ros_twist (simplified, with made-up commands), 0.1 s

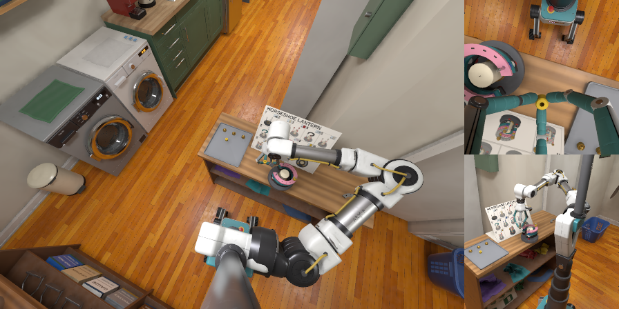R 432 -74 176, 1 1 -100, 40 92 1, 14, tips 0 -13 199, 12 7 199, -12 6 199. Base. Camera 59 9 1014, 40 11 -91, 25 -97 0

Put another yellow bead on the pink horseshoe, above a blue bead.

twist: {linear: {x: -0.076, y: -0.183, z: -0.019}, angular: {x: 0.00, y: 0.00, z: 0.00}}
gripper: {position: 0.000}
thumb: {thumb_x: 0.000, thumb_y: 0.000, thumb_z: 0.000}
index: {index_x: 0.000, index_y: 0.000, index_z: 0.000}
middle: {middle_x: 0.000, middle_y: 0.000, middle_z: 0.000}
cmd_vel: {linear: {x: 0.000, y: 0.000}, angular: {z: 0.00}}
